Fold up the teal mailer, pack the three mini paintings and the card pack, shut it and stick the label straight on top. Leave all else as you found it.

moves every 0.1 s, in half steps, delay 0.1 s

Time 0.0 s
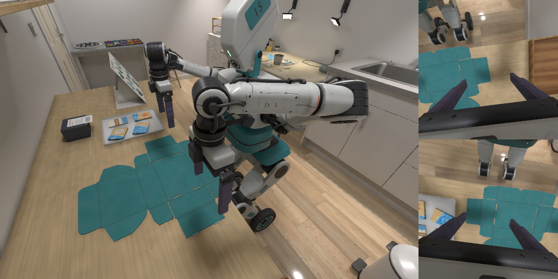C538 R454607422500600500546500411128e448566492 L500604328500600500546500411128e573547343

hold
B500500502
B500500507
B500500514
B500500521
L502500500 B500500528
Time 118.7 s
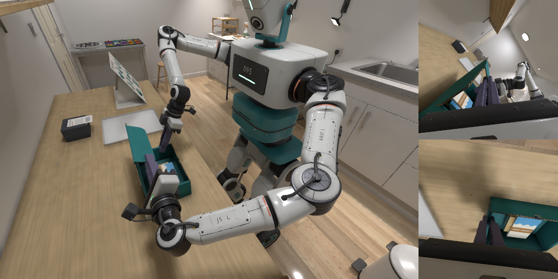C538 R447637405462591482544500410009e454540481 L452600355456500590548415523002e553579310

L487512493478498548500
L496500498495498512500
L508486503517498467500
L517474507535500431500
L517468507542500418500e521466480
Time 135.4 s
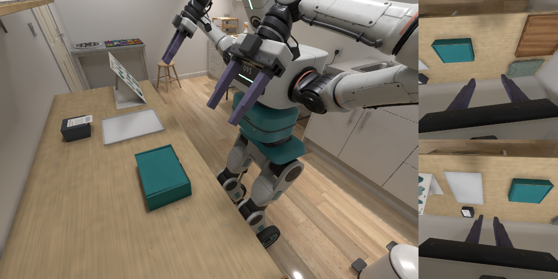C538 R454555449442579479534500406030e482521535 L506556344447579468553501415076e590519311

B500500464
R500500502 B500500456
L498500502 B500500449
B500500443
B500500438
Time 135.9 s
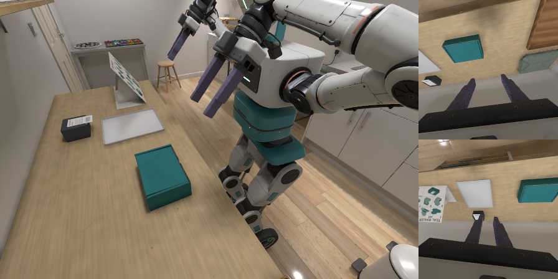C538 R457555466440579488520500402030e498521547 L492556354443579476540501408076e570519309

L500500500498502500500 B500500433
B500500428
R500500502 L500500500500500500500 B500500424
B500500421
B500500420
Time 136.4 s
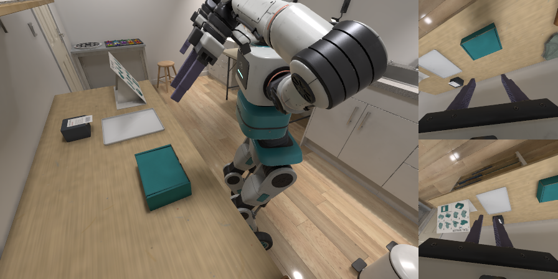C538 R469555494439579504494500400030e529521562 L473556377439579491514500401076e537519313

B500500419
B500500419
B500500419
B500500421
B500500423
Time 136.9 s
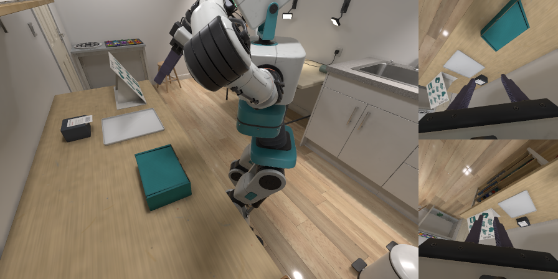C538 R491555522443579522463500407030e569521567 L459556408439579510483500401076e500519328

B500500427
B500500431
B500500435
B500500441
B500500447
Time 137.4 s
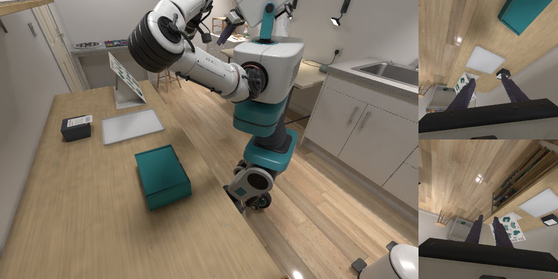C538 R517555539451579537439499421030e604521562 L455556439444579527457500410076e472519351

R500500498 B500500454
B500500461
B500500469
R498500500 L500500498 B500500477
B500500485
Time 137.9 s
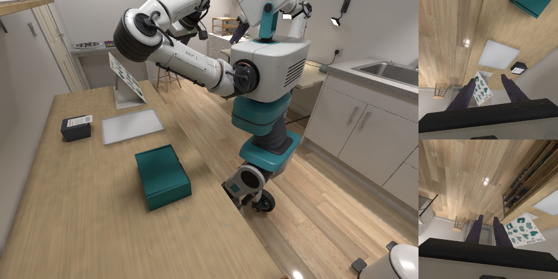C538 R534555546458579545427500432030e625521554 L457556458449579536442500418076e459519368

L500500498 B500500493
hold
hold
L476516498521472488497
L452532496540446479496
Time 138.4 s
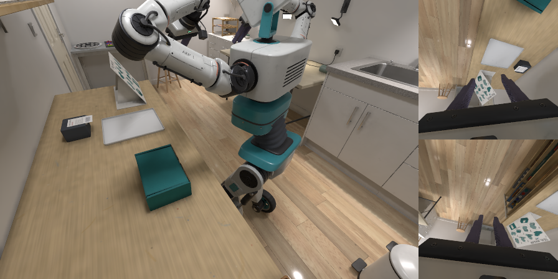C538 R537555547459579546425500434030e628521552 L458556461450579537440500420076e457519370

L441538495548438474500
L443536494548436476500
L445536494548438474500
L446536496550438474495e498546470
L443538494552440474500e504546472
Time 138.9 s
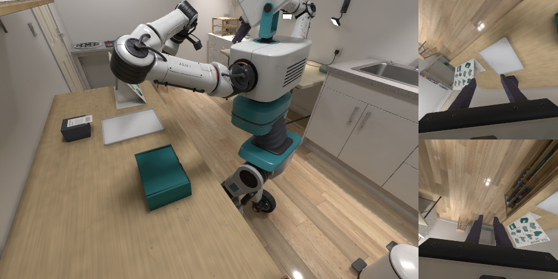C538 R537555547459579546425500434030e628521552 L443565459446574541496546411072e455533363

L445536494552440474500
L445536494552442472500
L443536494552442472496
L443536494554444472500
L445536494556444471500
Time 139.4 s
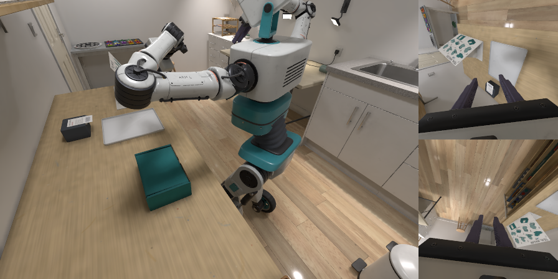C538 R537555547459579546425500434030e628521552 L427575458441568543552573457063e456545356

L445538494556444471500
L443536494558446471496
L443536494558448469500
L445536494560450469500
L445536494560450469500
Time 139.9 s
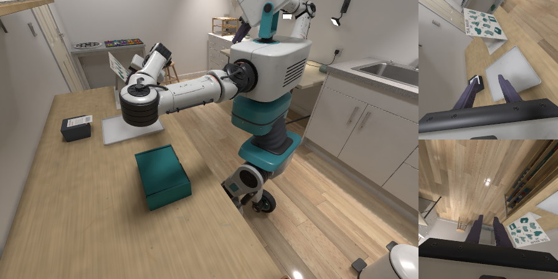C538 R537555547459579546425500434030e628521552 L412585456435561546576558529059e458554351

L445536494560452469495
L443536494562452469500
L443536494562452467500
L445536494562454467500
L446536496564456467496
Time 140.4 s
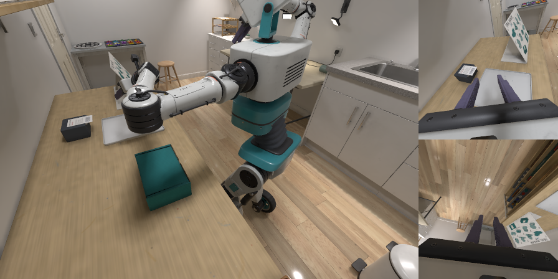C538 R537555547459579546425500434030e628521552 L396596455431554548559503581054e460557349

L445536494564458467500
L445538494564458467500
L443536494566458467500
L448534496564462467496
L466524497544474476500
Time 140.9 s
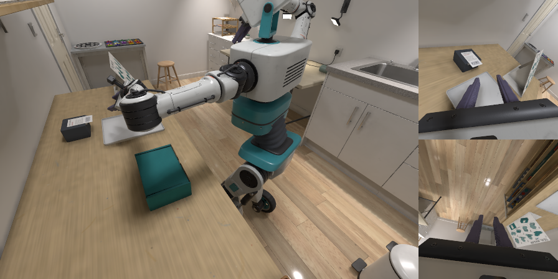C538 R537555547459579546425500434030e628521552 L381606453427547550515440578050e458558352

L482512497523486488500
L490506499513492493500
L490506499511492493500
L490506501511492493500
Re498500500 L490506499512492495500e500516502
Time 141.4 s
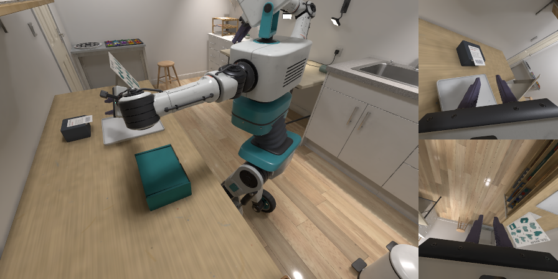C538 R537555547459579546425500434030e628521552 L375610453426544551494421561046e456558354

L490506499514494495500e504524500
Re500504502 L488510495513492493500e504526498
L488506497511492493500e504524500
L490508499511492493500e504524502
L488508501515492493497e502530504
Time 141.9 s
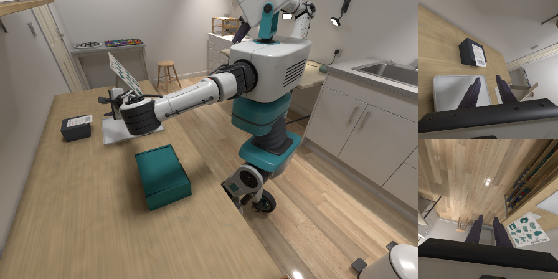C538 R537555547459579546425500434030e627522552 L372612453425543550485415550046e456563354

L482512497521490490500e504534502
L478514498525488488500e504540504
L480512498525488488500e504540506
L480512498525486488500e505540508
L476516498531484486500e505542510
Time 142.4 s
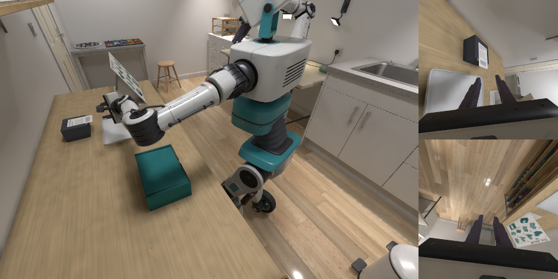C538 R537555547459579546425500434030e627521553 L367615452424540551473409531043e457573355

L462524497546478476500e510568519
L452530496558474469497e518596531
L455532494554474472500e523596536
L465524493540478479500e521576536
L482512497523488490500
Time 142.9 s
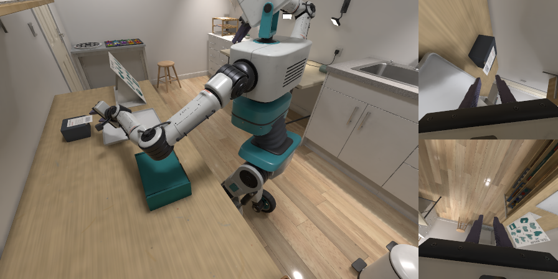C538 R537555547459579546425500434030e627521553 L357622451422535552451415484041e460592361

hold
hold
hold
L500500500
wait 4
L500500502
hold
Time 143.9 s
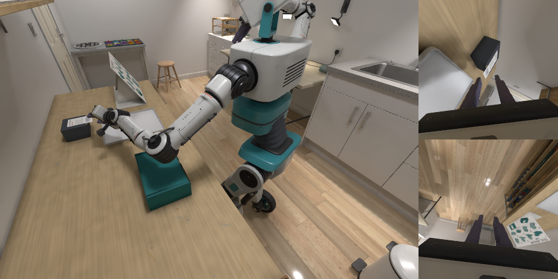C538 R537555547459579546425500434030e627521553 L355623451421533551448419473040e462598364

hold
L498502502
L489514509496500504500
L479528518495500508500e505540542
L472532524497500508500e504544554
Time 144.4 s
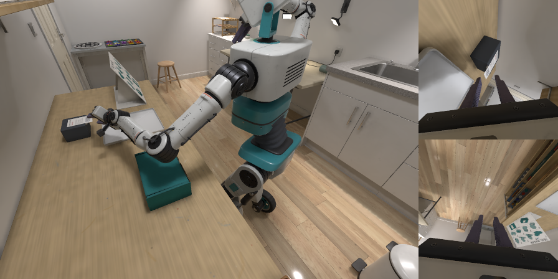C538 R537555547459579546425500434030e627521553 L353625452420533551450417474040e462599366

L468526525498500506500e496530552
L472518520e491516543
L477510514498500500496e491506533
L479506512e490502529
L481508514e490500527
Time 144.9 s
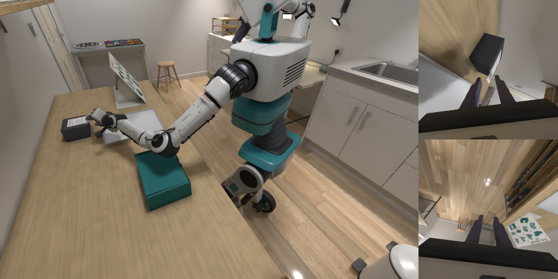C538 R537555547459579546425500434030e627521553 L345631458419531551453415476040e461606378

L489506509e493500517
Le498500504
hold
L500500498500500500464
hold
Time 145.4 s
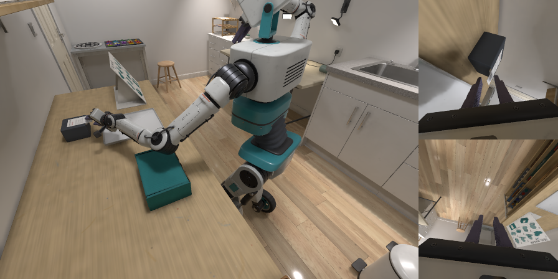C538 R537555547459579546425500434030e627521553 L343632459419531551453415476026e459606382

L500500500
hold
hold
hold
L504530504
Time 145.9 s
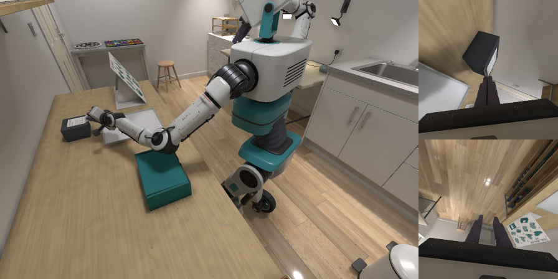C538 R537555547459579546425500434030e627521553 L343628459418528551456414475001e459606382

L504530504499500492500
hold
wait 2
L504528504
L506520504
L508506505
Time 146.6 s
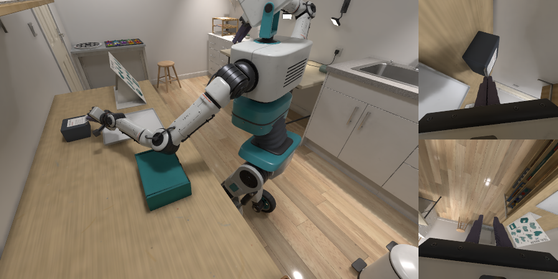C538 R537555547459579546425500434030e627521553 L343628459418527550456414475001e460606382

L517478509
L525444512
L529420512
L521424508
L508456505
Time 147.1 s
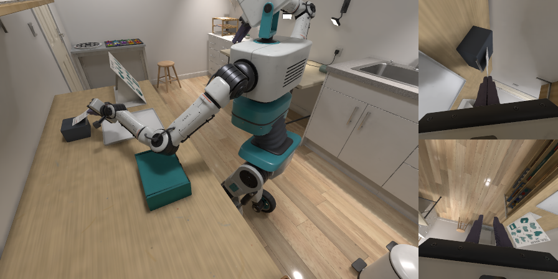C538 R537555547459579546425500434030e627521553 L347617461419530550453415476000e459605380

hold
L500500502
hold
hold
hold
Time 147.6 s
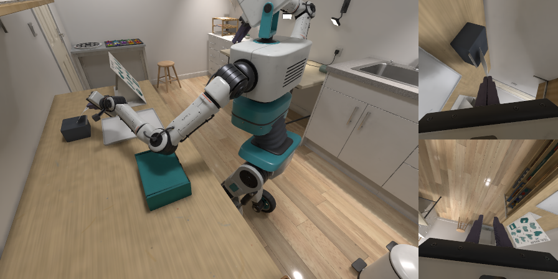C538 R537555547459579546425500434030e627521553 L348612462419531550453415476000e459604379

hold
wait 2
L550482526500516500500
L598462550500532500500
L617454557500536500500e503464440
L619454559500538500500e498456446
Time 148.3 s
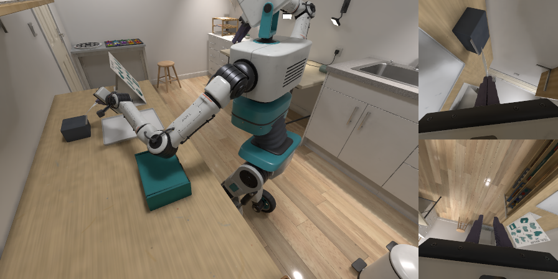C538 R537555547459579546425500434030e627521553 L362606469427530562450415483000e460603374

L619456561500540500500e494454454
L619454559500540500500e491452465
L621454559500540500500e490454473
L621454559500540500500e487458485
L621454559500538500500e486468495
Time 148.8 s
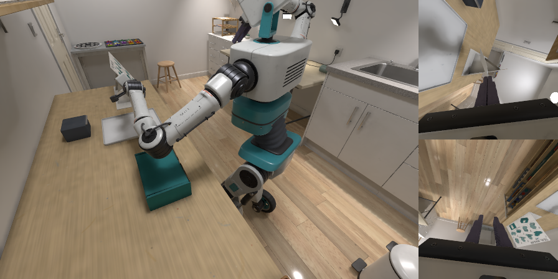C538 R537555547459579546425500434030e627521553 L394594485453530583447415502000e459592363

L619454559500538498500
L619454559500540498500
L621454559502540500500
L619454559502540500500
L619454557500538500500
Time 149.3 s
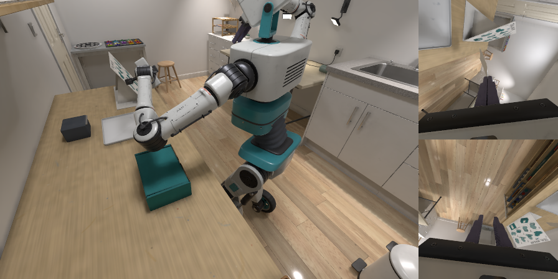C538 R537555547459579546425500434030e627521553 L427582500485530594451415520000e454588367

L619454557500538500500
L615456555500538500500
L598462546500532500500
L575472534500524500500
L541484517502514500500
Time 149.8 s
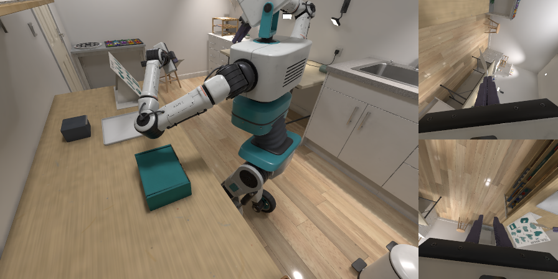C538 R537555547459579546425500434030e627521553 L456571515516531594460415535000e448590386

hold
hold
L498500500
hold
hold
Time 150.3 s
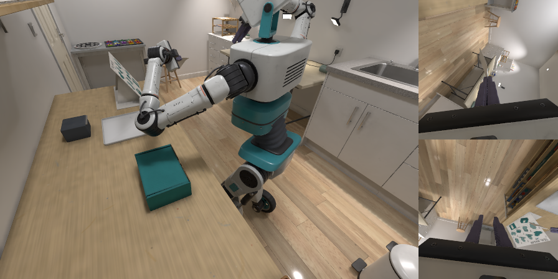C538 R537555547459579546425500434030e627521553 L460570516520530593461415536000e448591390

B500500501
B501500507
B502500516
B503500525
L498500498 B504500532
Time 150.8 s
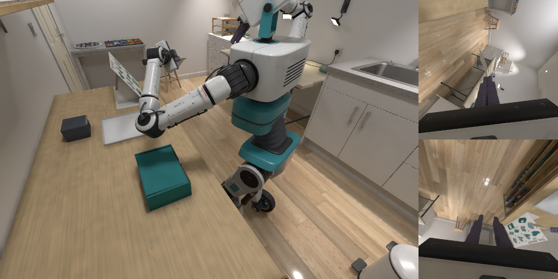C538 R533555546458579545427500431030e624521554 L457569513517530594460415534000e448591388

R498500498 B505500540
B506500547
B506501554
B507501560
L500500498 B508500565
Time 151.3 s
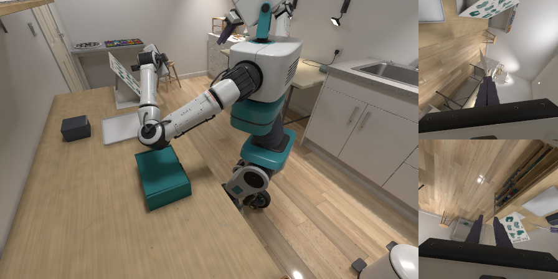C538 R512555540451579536440500420030e602521564 L443569494500530595455415527000e456591371

R498500500 B508500570
L500500500 B508501574
B509501577
B510501579
B510500581
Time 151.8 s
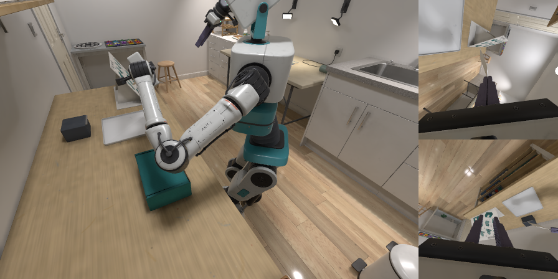C538 R482555523442579521465500406030e563521571 L428569459473530592449415513000e474591346

L500500500 B509500582
B509501581
B510501580
B510501578
B509501575
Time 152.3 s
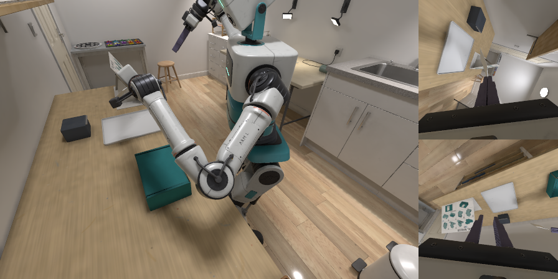C538 R455555496439579503495500400030e518521566 L423569419447530579448415497000e503591324

B508501571
B507500566
B507500561
B507500556
B506500549
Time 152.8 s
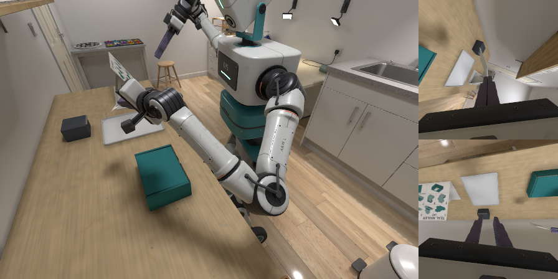C538 R440555468440579487521500402030e482521551 L430569385428530563450415484000e531591314

B505500542
L498500502 B504500534
R500500502 L498500502 B503500527
R500500502 B502500518
L500500502 B501500510
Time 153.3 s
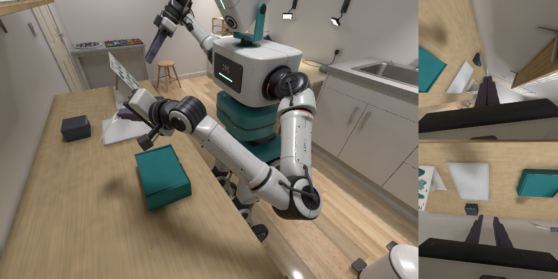C538 R435555452442579479534500406030e464521539 L436570368420530552453415477000e548591312

R500500502
R500500502
hold
hold
hold
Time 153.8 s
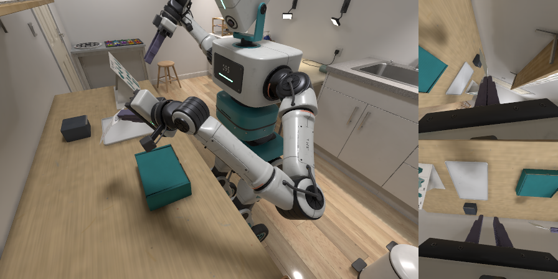C538 R435555451443579478535500406030e462521537 L436570368420530552453415476000e550591312

R501530456504490496495 L526530468498500506500
R503562411507480491491 L553560438495500510500
R505574391509476489500 L564572423495502512500
R506572393509474489486e459478413 L562570425495502512500
R504572395507474489500e461484409 L561570429493500513500e600518526
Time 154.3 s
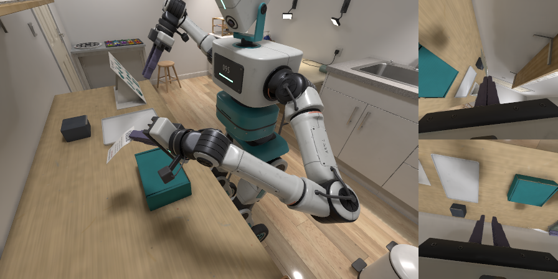C538 R436568433451584476548502412016e455517526 L447582355418526551459411479000e569593312

R504572395507474489495e460498405 L559572435493500513500e583532538
R506572395507476489500e460508401 L555578464493502513500e570544549
R504570395507476489497e464518401 L550580500493502513500
R504572395507474489500e470524400 L537576541493500513500
R504572395507474489500 L526568572495500512500
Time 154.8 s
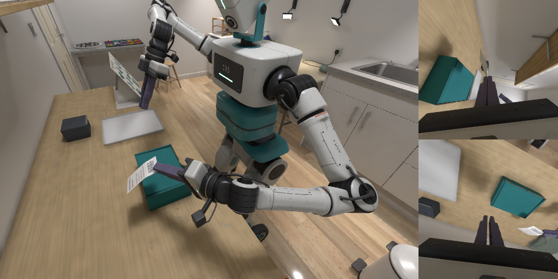C538 R437588405467590474567503426007e445517498 L462602346415519550471406486000e591602323

R504570397507474489500 L510554596495500510500
R504568399505476490493 L498540604496500506500
R503558413503480492500 L495528595498500504500
R503546434504484494500 L496520575498500502500
R503524462 L497508542
